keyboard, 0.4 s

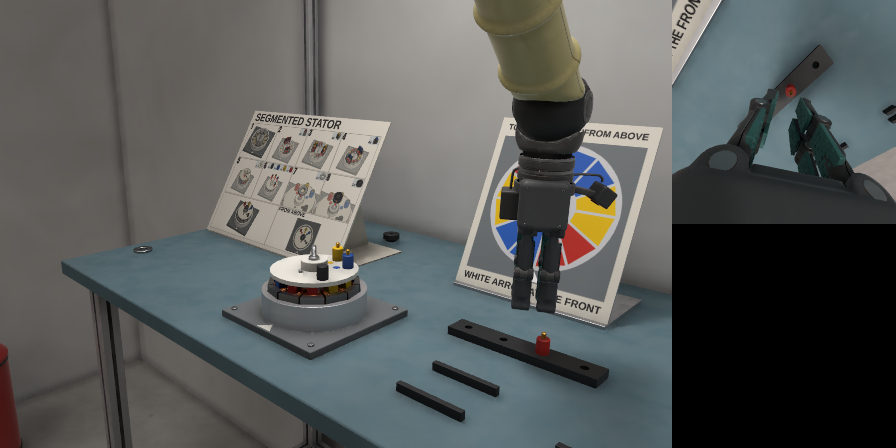R 249 276 706, -1 100 1, -28 0 -96, 26. Base. Camera 368, 0 26 97, 100 0 0

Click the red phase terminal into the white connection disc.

> d12 f19 s8 q1
